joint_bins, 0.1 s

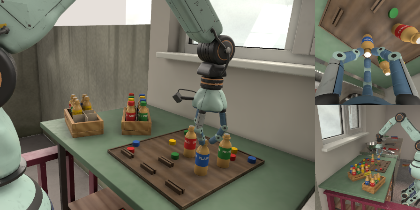R joints 18 28 102 4 43 -26, 463 -152 121, 1 0 -100, 100 9 1, 20, tips 0 -18 147, 16 9 147, -16 9 146. Torso joints 272. Base. Camera -105 -475 382, 71 65 -26, 68 -73 6

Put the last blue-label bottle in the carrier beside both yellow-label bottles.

128 128 128 128 128 128 21 128 128 128 128 128 128 128 128 128 128 128 128 128
